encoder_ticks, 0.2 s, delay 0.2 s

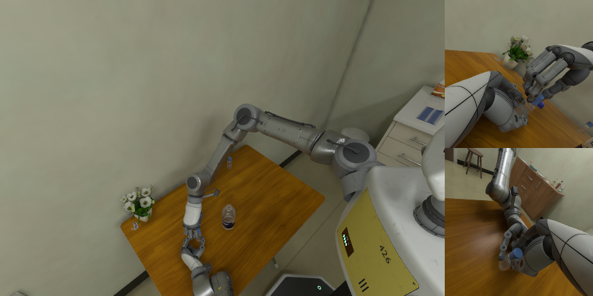R joints 73 58 -120 84 -9 25 74, 593 -232 79, -3 2 -100, 21 98 1, 15, tips 16 36 134, 25 69 136, 7 64 135, -11 61 131. L joints 49 8 -90 60 76 20 63, 594 -224 32, -22 -95 -25, -97 22 0, 21, tips 15 -28 135, 26 -66 136, 8 -66 136, -12 -47 60. Torso joints 748. Camera 456 247 1017, 4 -74 -67, -100 -5 0
2882,2709,684,3007,1950,2332,2887,15,16,36,134,25,69,136,7,64,135,-11,61,131,2600,2141,1021,2731,2917,2280,2766,21,15,-28,135,26,-66,136,8,-66,136,-12,-47,60,748

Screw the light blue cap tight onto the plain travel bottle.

2825,2770,742,3225,2049,1864,3106,0,17,52,129,23,59,132,6,61,134,-11,61,131,2601,2139,1019,2727,2916,2282,2769,6,18,-55,127,23,-52,131,6,-53,130,-11,-46,60,748
